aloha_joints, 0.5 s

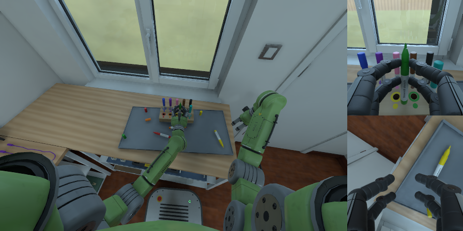R joints 23 -4 58 71 124 149 -22, 517 -359 143, 21 0 -98, -49 86 -11, 35, tips 18 -25 147, 18 25 147, -18 26 147, -18 -26 147. L joints -36 -20 37 80 99 43 -33, 602 -1 153, 99 -1 -10, -2 -100 -2, 9, tips 18 12 146, 18 -13 146, -18 -13 146, -18 12 147. Torso joints 638. Base. Camera 106 4 737, 60 4 -80, 7 -100 0
[-0.622, -0.350, 0.651, 1.400, 1.727, 0.754, -0.578, 0.08, 0.018, 0.012, 0.146, 0.018, -0.013, 0.146, -0.018, -0.013, 0.146, -0.018, 0.012, 0.147, 0.397, -0.078, 1.016, 1.239, 2.157, 2.608, -0.381, 0.28, 0.018, -0.025, 0.147, 0.018, 0.025, 0.147, -0.018, 0.026, 0.147, -0.018, -0.026, 0.147, 0.638, 0.000, 0.000, 0.000]

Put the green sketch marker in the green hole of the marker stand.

[-0.593, -0.229, 0.485, 1.367, 1.534, 0.549, -0.257, 0.00, 0.018, -0.003, 0.139, 0.018, 0.009, 0.135, -0.018, 0.009, 0.135, -0.018, -0.012, 0.134, 0.397, -0.080, 1.017, 1.241, 2.156, 2.610, -0.382, 0.28, 0.018, -0.025, 0.147, 0.018, 0.026, 0.147, -0.018, 0.026, 0.146, -0.018, -0.025, 0.147, 0.638, 0.000, 0.000, 0.000]
